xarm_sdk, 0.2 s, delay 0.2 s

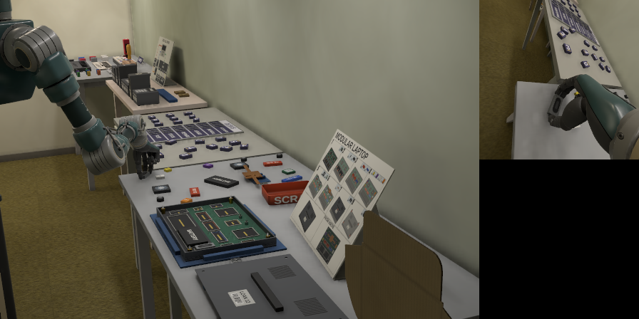R 536 30 15, 0 1 -100, 89 47 1, 46, tips 15 15 124, 24 76 125, 6 77 125, -10 40 65, -21 39 59. Base. Camera -902 -1751 704, 71 65 -28, 67 -74 -4
arm.set_servo_cartesian([535.8, 29.9, 14.6, 179.6, -0.4, 117.7])
arm.set_gripper_position(408)
arm.move_thumb(15.2, 15.3, 124.3)
arm.move_index(23.7, 76.2, 125.4)
arm.move_middle(6.2, 76.7, 125.4)
arm.move_ring(-9.8, 40.5, 65.2)
arm.move_little(-21.4, 38.9, 59.0)
base.move(0.0, 0.0, 0.0)

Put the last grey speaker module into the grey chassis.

arm.set_servo_cartesian([535.1, 29.1, 26.8, 179.9, -0.5, 117.7])
arm.set_gripper_position(267)
arm.move_thumb(15.2, 25.3, 123.3)
arm.move_index(23.7, 71.2, 124.4)
arm.move_middle(6.2, 72.7, 124.4)
arm.move_ring(-9.7, 40.5, 60.9)
arm.move_little(-20.4, 39.9, 56.0)
base.move(0.0, -0.1, 0.0)
